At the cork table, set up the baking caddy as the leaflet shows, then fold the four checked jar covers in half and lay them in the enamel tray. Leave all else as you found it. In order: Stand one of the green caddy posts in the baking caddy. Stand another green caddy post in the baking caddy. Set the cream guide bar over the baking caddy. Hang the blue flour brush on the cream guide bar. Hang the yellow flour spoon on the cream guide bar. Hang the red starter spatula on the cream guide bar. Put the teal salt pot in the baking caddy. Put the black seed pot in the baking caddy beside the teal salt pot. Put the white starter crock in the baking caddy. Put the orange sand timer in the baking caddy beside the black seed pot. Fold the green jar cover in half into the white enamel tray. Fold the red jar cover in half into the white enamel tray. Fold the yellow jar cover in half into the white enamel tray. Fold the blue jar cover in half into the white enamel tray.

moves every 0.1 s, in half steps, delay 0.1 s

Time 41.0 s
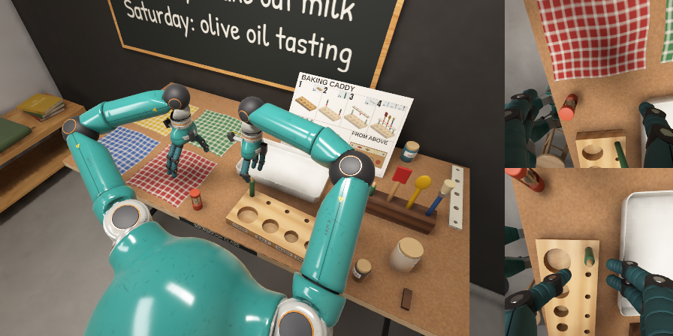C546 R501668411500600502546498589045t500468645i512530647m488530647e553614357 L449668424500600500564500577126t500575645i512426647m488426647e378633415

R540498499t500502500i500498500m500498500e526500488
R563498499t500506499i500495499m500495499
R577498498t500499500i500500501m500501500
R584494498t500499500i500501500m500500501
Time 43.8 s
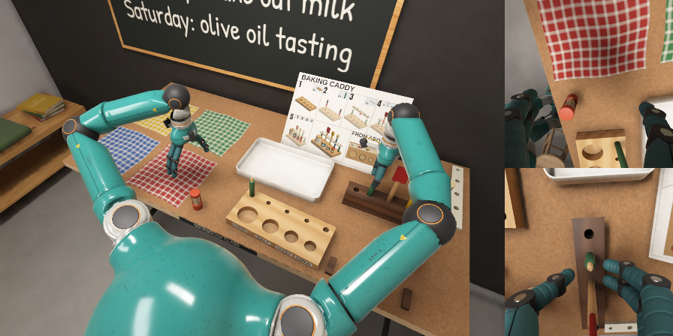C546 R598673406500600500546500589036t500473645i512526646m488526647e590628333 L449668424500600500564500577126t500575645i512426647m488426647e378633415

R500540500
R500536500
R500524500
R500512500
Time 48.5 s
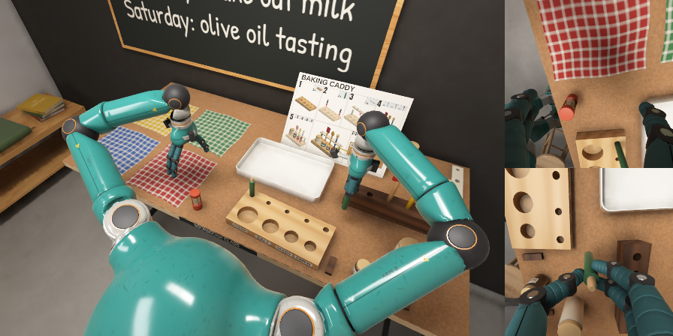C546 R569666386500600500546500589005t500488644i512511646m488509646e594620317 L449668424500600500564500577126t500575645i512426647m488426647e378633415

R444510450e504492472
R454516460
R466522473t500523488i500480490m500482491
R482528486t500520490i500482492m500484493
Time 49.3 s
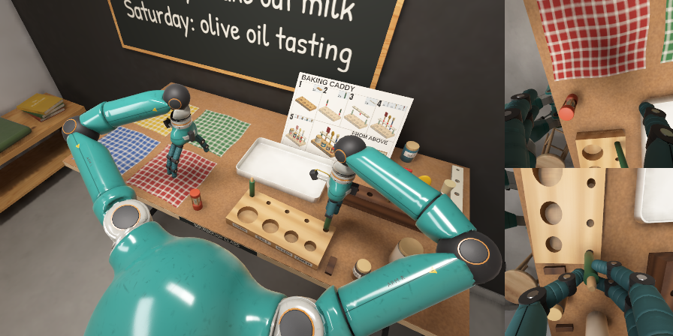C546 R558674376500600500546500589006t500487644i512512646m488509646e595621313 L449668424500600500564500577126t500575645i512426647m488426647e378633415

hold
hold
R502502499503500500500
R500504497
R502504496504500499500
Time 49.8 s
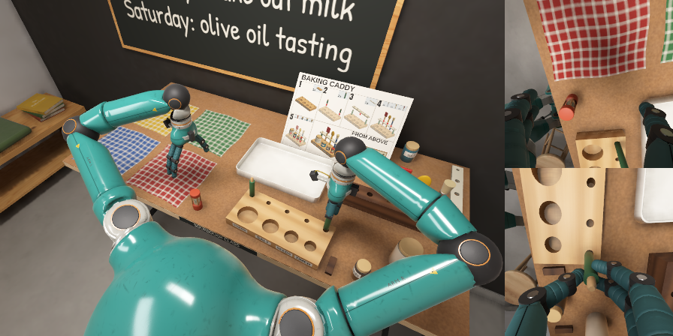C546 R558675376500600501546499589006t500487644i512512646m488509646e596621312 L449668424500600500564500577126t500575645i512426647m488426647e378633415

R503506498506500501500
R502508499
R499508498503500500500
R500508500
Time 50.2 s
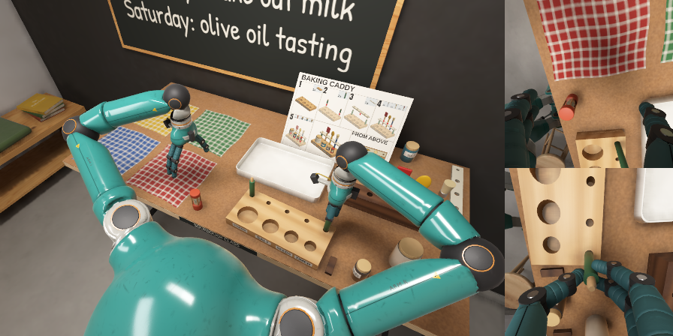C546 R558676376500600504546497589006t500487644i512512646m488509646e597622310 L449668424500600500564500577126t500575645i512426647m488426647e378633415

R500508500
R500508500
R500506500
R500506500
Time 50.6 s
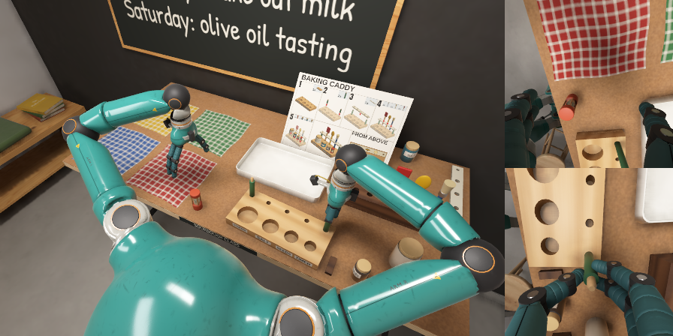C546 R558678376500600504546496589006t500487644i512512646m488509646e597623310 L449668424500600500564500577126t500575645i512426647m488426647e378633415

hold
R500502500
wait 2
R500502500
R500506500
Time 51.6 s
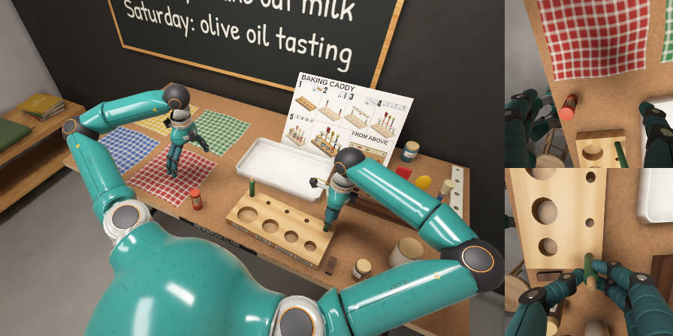C546 R558681376500600504546496589006t500487644i512512646m488509646e597624310 L449668424500600500564500577126t500575645i512426647m488426647e378633415

R500510500
R500512500
R500510500
R502512499t500520490i500482491m500485493
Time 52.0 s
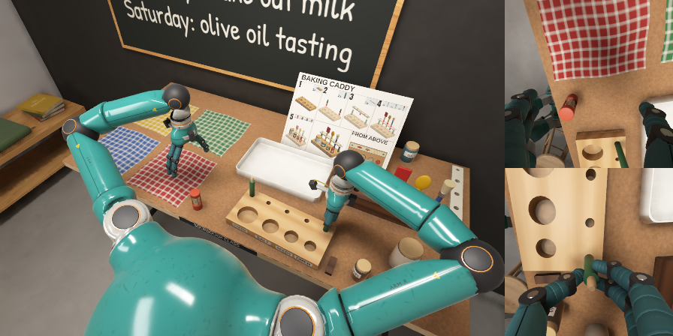C546 R558682376500600505546496589006t500487644i512512646m488509646e598624310 L449668424500600500564500577126t500575645i512426647m488426647e378633415

Rt500523488i500479490m500482492
Rt500525486i500478489m500481491
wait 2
R502504499
R502500499t500519490i500483492m500485493
R500498500t500507497i500494498m500495498
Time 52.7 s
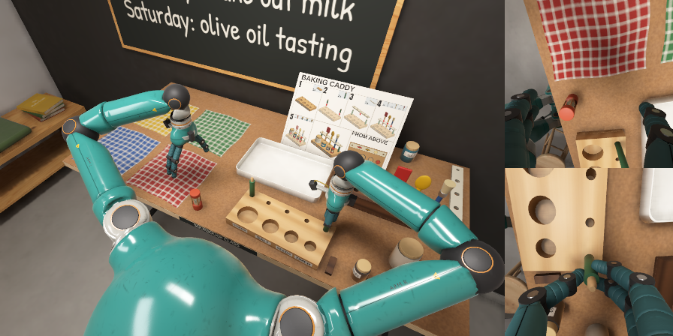C546 R558682376500600504546496589005t500488644i512511646m488509646e598625310 L449668424500600500564500577126t500575645i512426647m488426647e378633415

Rt500499500i500501500m500501500
Rt500498500i500502500m500502500
Rt500497500i500503500m500503500
Rt500497500i500503500m500504500
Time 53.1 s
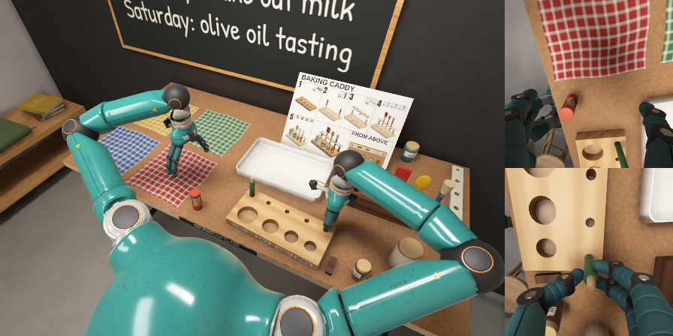C546 R558682376500600504546496589011t500485644i512515646m488511646e598625310 L449668424500600500564500577126t500575645i512426647m488426647e378633415

Rt500487500i500512500m500517500
Rt500486501i500513500m500517500
Rt500490501m500513500
Rt500498500i500503500m500504500
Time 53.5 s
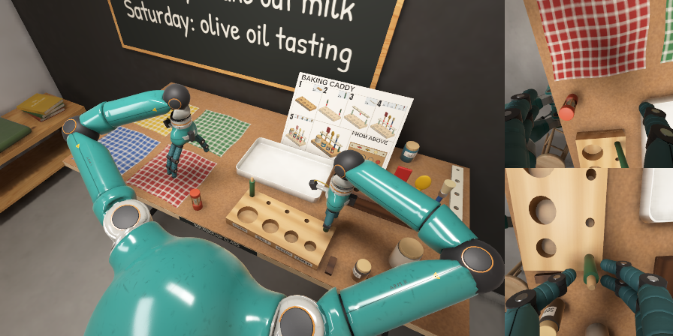C546 R558682376500600504546496589037t500472645i512526646m488526646e598625310 L449668424500600500564500577126t500575645i512426647m488426647e378633415

R500496500t500492500i500508500m500508500
R500490500t500489500i500511500m500511500
R500480500e493486501
R500468500
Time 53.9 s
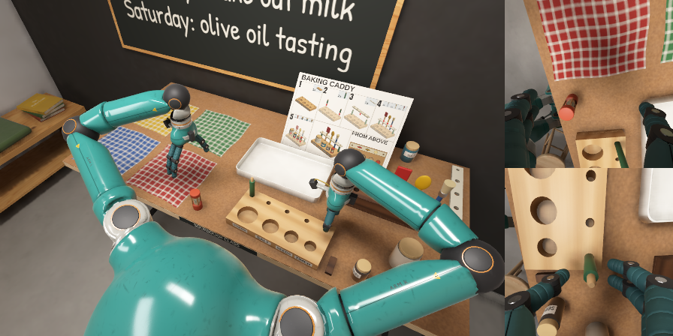C546 R558680376500600504546496589056t500463645i512535646m488536646e597623310 L449668424500600500564500577126t500575645i512426647m488426647e378633415

R500460500
R500458500
R500458500
R501464502
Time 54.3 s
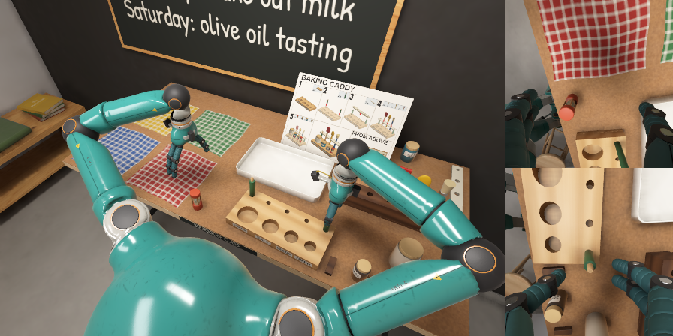C546 R558671376500600504546496589060t500461645i512538646m488538646e596620310 L449668424500600500564500577126t500575645i512426647m488426647e378633415

R500476500
R500488500
hold
hold
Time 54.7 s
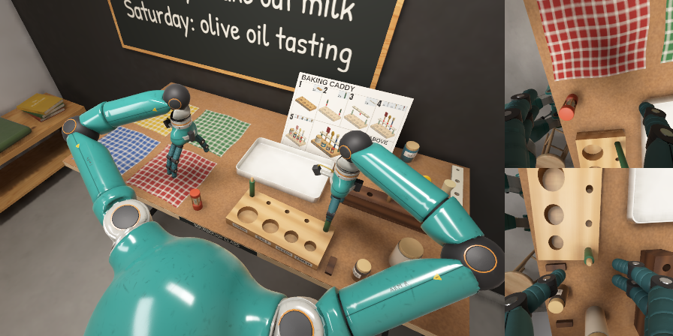C546 R558667376500600504546496589060t500461645i512538646m488538646e595620310 L449668424500600500564500577126t500575645i512426647m488426647e378633415

hold
R500496500 L500496500
R500484500e505504509 L500484500e501492502
R500468500e510504513 L500468500502500499500e502482503
R500458500502500499500e508494514 L499458498e504476505
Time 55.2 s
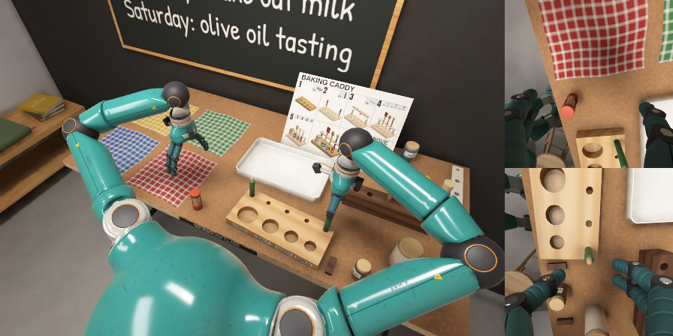C546 R558663376500600504546496589060t500461645i512538646m488538646e596620311 L449664424501600500564499577126t500575645i512426647m488426647e379631415

R499448498e504486512 L499448498e508472507
R500446500e501480512 L500446500e511470507
R500450500e499476508 L500450500503500500500e508468504
R498456501e498474507 L500456500e506468501
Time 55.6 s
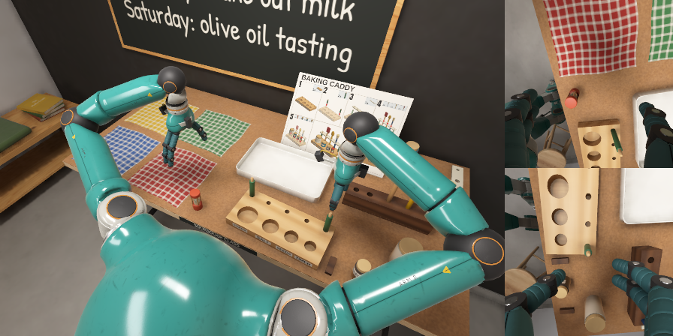C546 R558652375500600505546495589060t500461645i512538646m488538646e597616313 L449653424501600501564499577126t500575645i512426647m488426647e380624416

R499464498e498476504 L500462500e504470502
R500460500e500474503 L500462500e503468500
R500456500e497470502 L500456500e502462499
R500458500e497472502 L500456500e504464499
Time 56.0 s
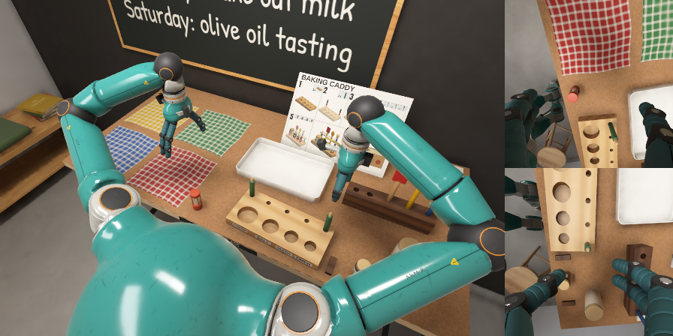C546 R558643375501600505546495589060t500461645i512538646m488538646e596610314 L449644424501600501564499577126t500575645i512426647m488426647e381617416

R500462500e495474504 L500462500e504466499
R501474502e496478501 L501474502498500501500e500468497
R500492503498500501500e498498504 Le499486498
R500504503e501512507 L501504502498502501500
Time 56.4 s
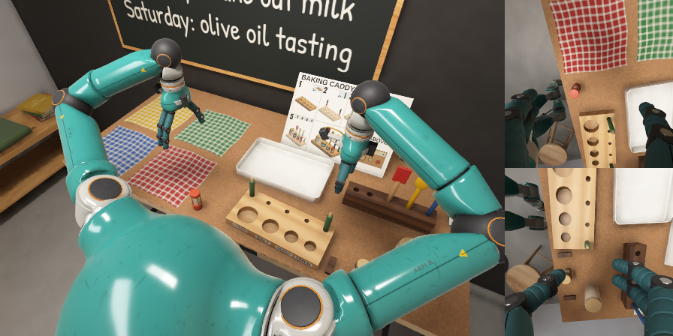C546 R558636376500600505545496589060t500461645i512538646m488538646e595606314 L449638424500600501564499577126t500575645i512426647m488426647e381611416

R501508502 L501506502
L501496502500500500500
hold
hold
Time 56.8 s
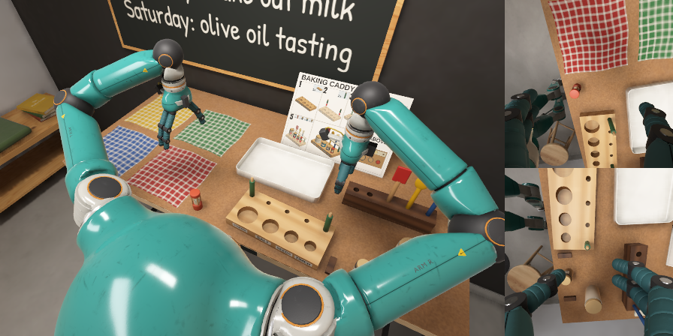C546 R558638376500600504546496589060t500461645i512538646m488538646e596607315 L449639424500600500564500577126t500575645i512426647m488426647e382612416

B502498502
R500498500 L500498500 B507493509
B513487519
B520480528
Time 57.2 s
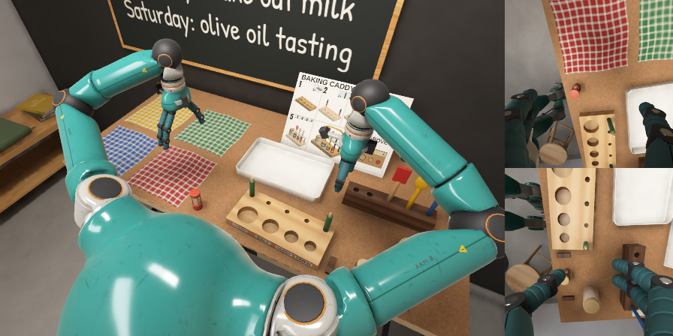C546 R559637379500600504543496590060t500461645i512538646m488538646e599607320 L449638424500600500562500578126t500575645i512426647m488426647e382612415

B527475535
B531471541
B533469545
B534468545
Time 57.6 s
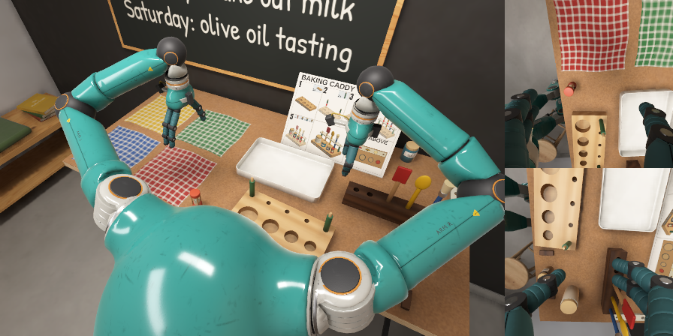C546 R566638394500600504534496594060t500461645i512538646m488538646e609607335 L452638427500600500554500584126t500575645i512426647m488426647e385612412

B533469543
B529472539
B524477533
B518483525
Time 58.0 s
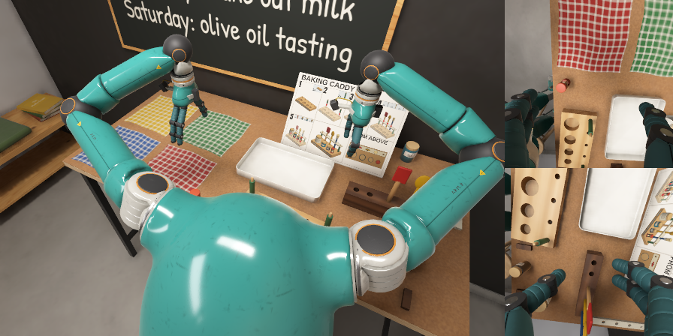C546 R572638414499600504520497598060t500461645i512538646m488538646e624607365 L454638431500600500542500591126t500575645i512426647m488426647e391612406

B512489516
hold
hold
hold
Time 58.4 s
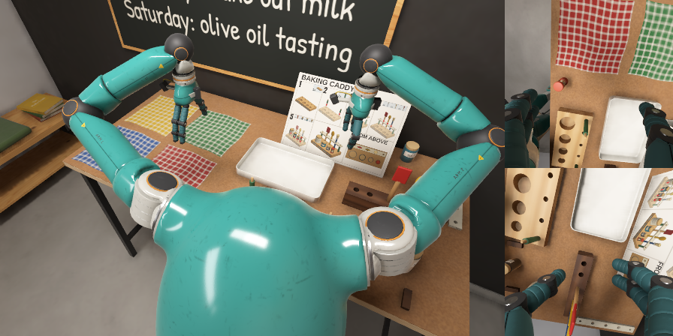C546 R573638418499600504518496598060t500461645i512538646m488538646e626607371 L454638432500600500539500592126t500575645i512426647m488426647e392612405

hold
hold
hold
hold
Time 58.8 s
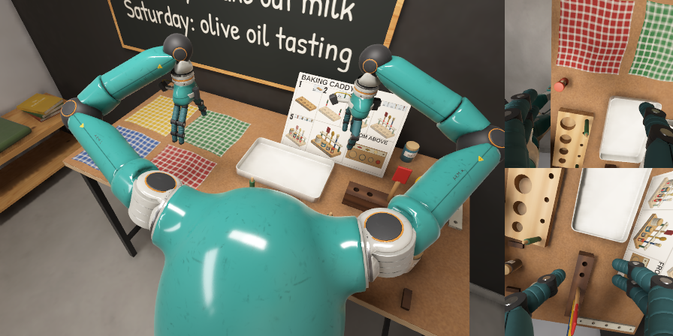C546 R572638418499600504518496598060t500461645i512538646m488538646e626607371 L454638432500600500539500592126t500575645i512426647m488426647e392612405

hold
R506500498500498500500t500499500i500501500m500501500
R516500495500494500500e511490481
R541500488500486500500e522484463
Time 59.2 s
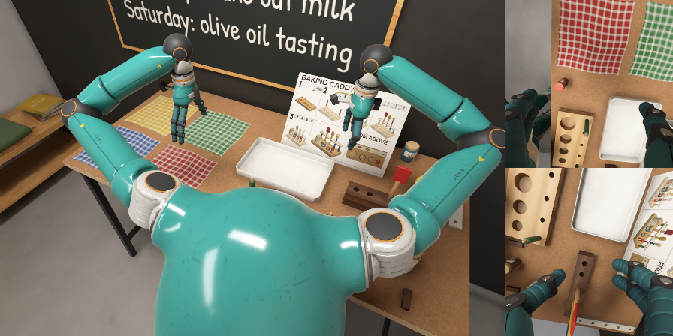C546 R574638417499600504516496599061t500460645i512538646m488538646e627606369 L454638432500600500539500592126t500575645i512426647m488426647e392612405

R562498482499480498500e530494451
R576498477499474498500e534502443
R583498474499472498500e533504439
R586500474499472498500e529500437
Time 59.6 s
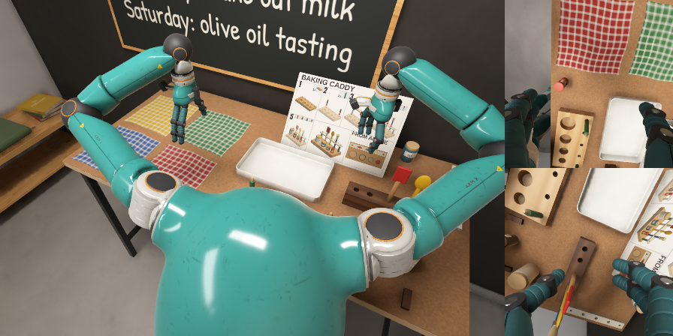C546 R590637412499600503497497600061t500460645i512538646m488539646e634606357 L454638432500600500539500592126t500575645i512426647m488426647e392612405

R587500475497470500500
R587498475499470498500
R586500474499470498500
R586498474499470498500
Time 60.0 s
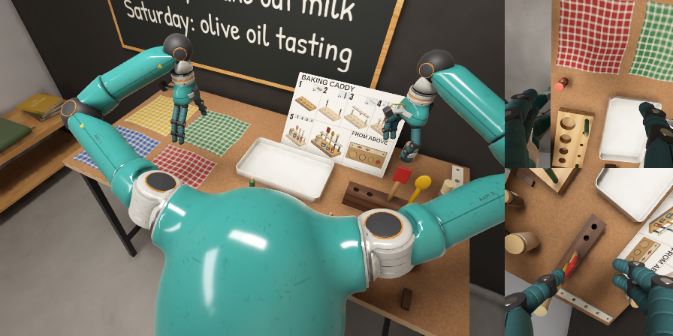C546 R609637407499600502475498597061t500460645i512538646m488539646e639606343 L454638432500600500539500592126t500575645i512426647m488426647e392612405

R586498474498470497500
R586502477498470497500
R585504482499470498500
R584508491499468498500
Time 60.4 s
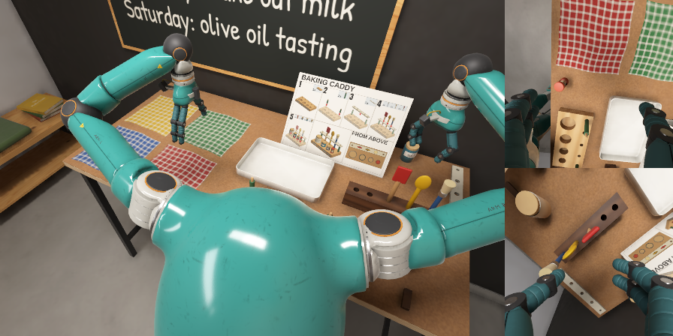C546 R627637402500600500455499589061t500460645i512538646m488539646e641606334 L454638432500600500539500592126t500575645i512426647m488426647e392612405

R583514499499466498500
R580518506499466498500
R579520510500466500500
R579520510500466500500
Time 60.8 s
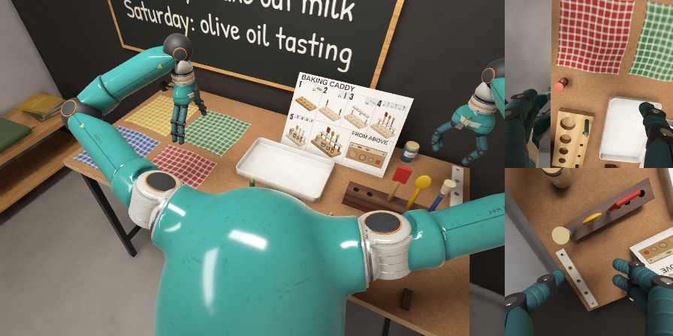C546 R645641403499600500434500575061t500460645i512538646m488539646e641608333 L454638432500600500539500592126t500575645i512426647m488426647e392612405

R579520510500466497500
R579520510500466497500
R579522510500468500500e497508525
R571530511500472500500e496506524
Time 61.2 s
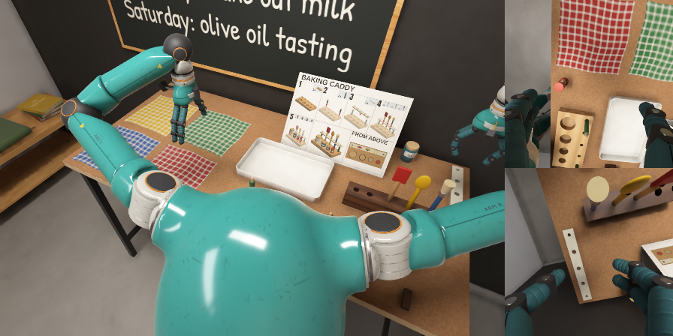C546 R662645405499600500417499556061t500460645i512538646m488539646e641610338 L454638432500600500539500592126t500575645i512426647m488426647e392612405

R564540511500476497500
R555556513500486497500
R544572514
R535578513502498499500
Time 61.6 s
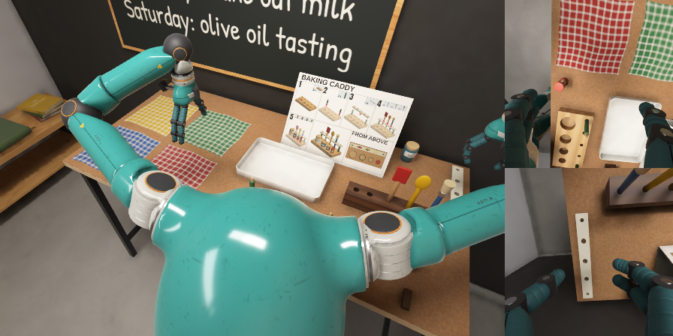C546 R674657408499600500412500547061t500460645i512538646m488539646e641614343 L454638432500600500539500592126t500575645i512426647m488426647e392612405

R531576511
R521574507
R508570504
R503566500
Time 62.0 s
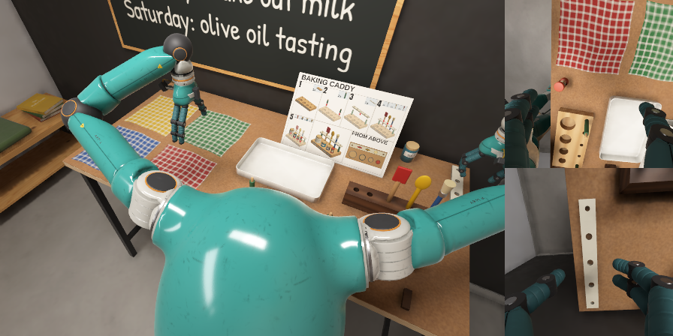C546 R679672410500600500411500546061t500460645i512538646m488539646e641619346 L454638432500600500539500592126t500575645i512426647m488426647e392612405

R500568500500500500500
R500564500
R500554500
R499534498
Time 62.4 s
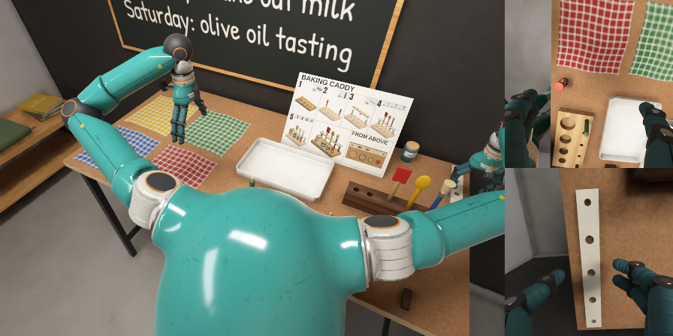C546 R679687410500600500411500546061t500460645i512538646m488539646e641626346 L454638432500600500539500592126t500575645i512426647m488426647e392612405

R499518498
R500506500
hold
hold
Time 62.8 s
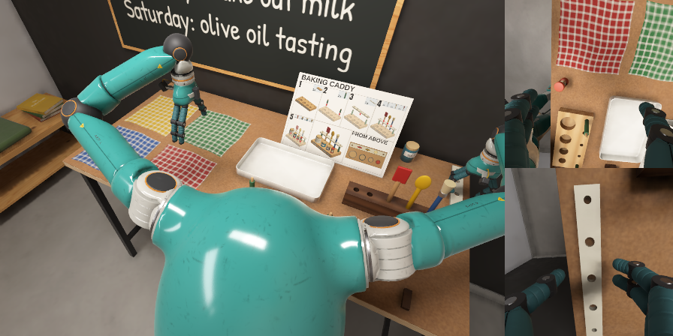C546 R679689410500600500411500546061t500460645i512538646m488539646e641627346 L454638432500600500539500592126t500575645i512426647m488426647e392612405

R500500500
Rt500504500i500496500m500496500
R501502502i500497500m500497500
R502506506t500514498i500489499m500490499
R504514512t500503500i500498500m500498500
R507522519t500512498i500490499m500490499
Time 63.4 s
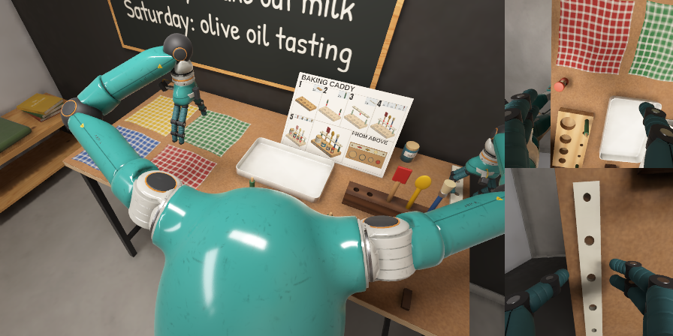C546 R680691411500600500411500546045t500469644i512531646m488532646e641628348 L454638432500600500539500592126t500575645i512426647m488426647e392612405

R510526523t500495501i500503501m500502501
R511528524501500502500t500495501
R507524519
R504522512i500502500
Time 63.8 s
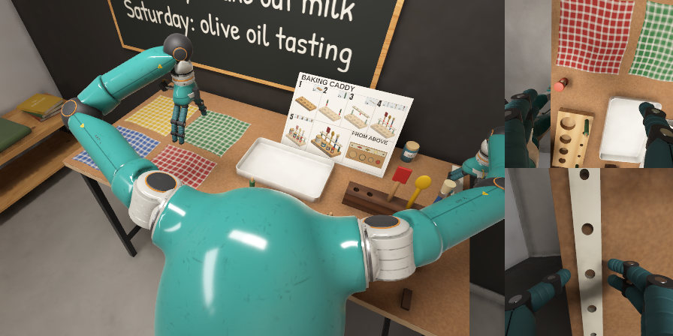C546 R682696415499600501411499546049t500466645i512533647m488533647e638632354 L454638432500600500539500592126t500575645i512426647m488426647e392612405

R502518506
R501518502
R500516500
R500514500
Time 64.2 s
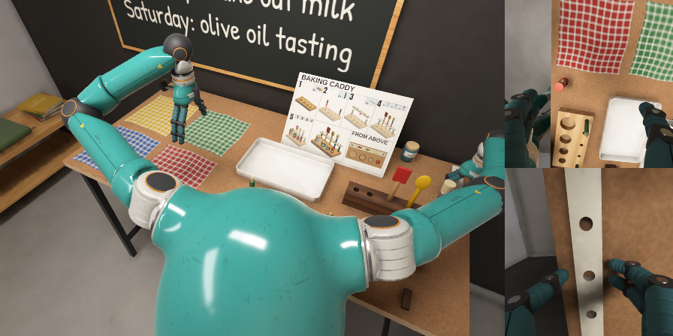C546 R682700417499600501411499546052t500465646i512534647m488534647e636635358 L454638432500600500539500592126t500575645i512426647m488426647e392612405

R500510500
hold
hold
Rt500509500i500491500m500491500
Rt500512500i500488500m500488500
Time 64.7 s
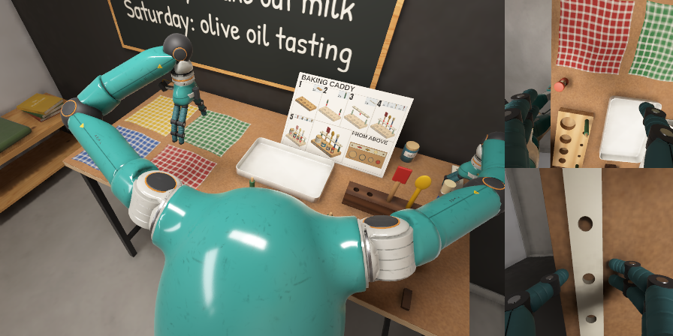C546 R682702417499600501411499546052t500465646i512534647m488534647e636636358 L454638432500600500539500592126t500575645i512426647m488426647e392612405

Rt500512500i500489500m500488500
Rt500512497i500491498m500491498
R500504500t500522492i500484495m500485495
Rt500527488i500480492m500481492
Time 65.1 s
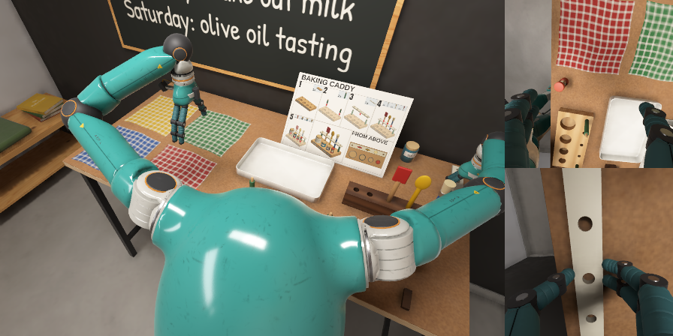C546 R682702417499600501411499546032t500475645i512524647m488524646e636636358 L454638432500600500539500592126t500575645i512426647m488426647e392612405

Rt500525489i500481493m500482493
R500502500t500525490i500480493m500481494
Rt500526490i500479493m500480494
Rt500527489i500478492m500478493
hold
R500500500
R500496500
R500492500
R500488500t500525490m500479493
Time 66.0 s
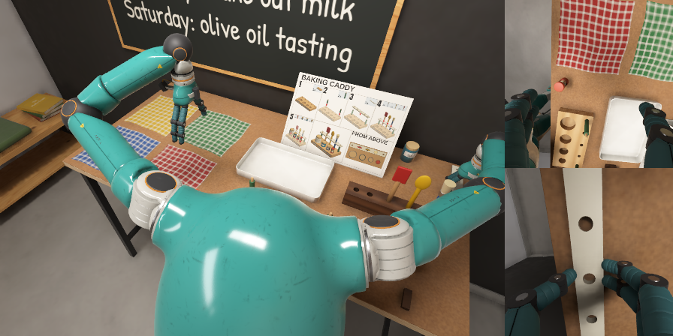C546 R682700417499600501411499546024t500480643i512521645m488521646e636635358 L454638432500600500539500592126t500575645i512426647m488426647e392612405

R502490499t500520491i500485495m500485495
R501484502t500517493i500489497m500489497
R498482501t500515494i500491498m500492498
R500482500t500513495i500492498m500493498
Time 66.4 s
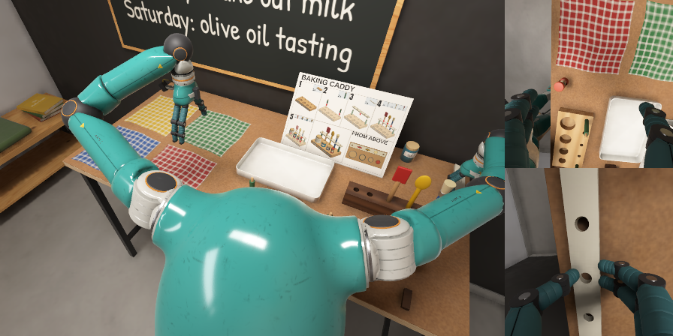C546 R682699417499600501411499546023t500479644i512520645m488520645e636634358 L454638432500600500539500592126t500575645i512426647m488426647e392612405

R501484502t500511496i500493498m500494498
R501488502t500510497i500494499
R500494500t500509497i500495499m500495499
Rt500510497i500493499m500494499
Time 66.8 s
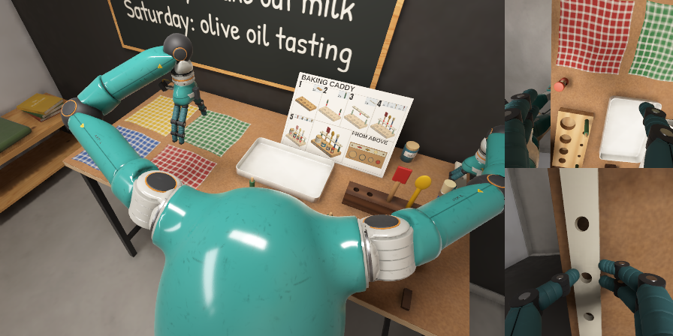C546 R682695417499600501411499546024t500479644i512520646m488520646e636633358 L454638432500600500539500592126t500575645i512426647m488426647e392612405

Ri500494499
Rt500509497m500494499
Rt500508498i500495499m500495499
R500502500t500506498i500496499m500497499
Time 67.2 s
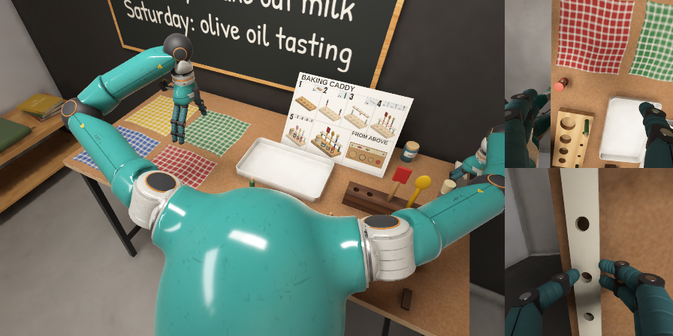C546 R682695417499600501411499546024t500479645i512520646m488521646e636633358 L454638432500600500539500592126t500575645i512426647m488426647e392612405

R500504500t500505498i500497499
R498510501t500504499i500498500m500499500
R497514500t500503499i500499500
R496516501m500499500
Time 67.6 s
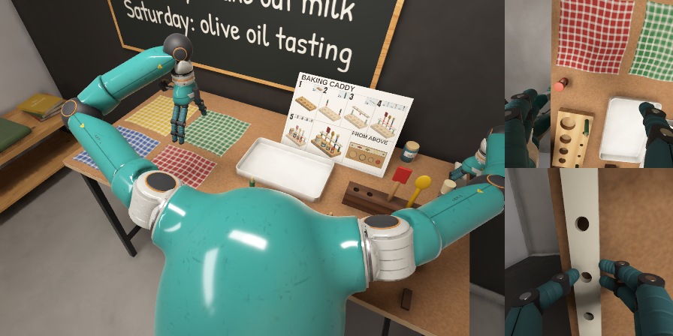C546 R682697417499600501411499546025t500479645i512521646m488521646e636634358 L454638432500600500539500592126t500575645i512426647m488426647e392612405

R497516502t500502499
R498516501
R500512500
R500506500
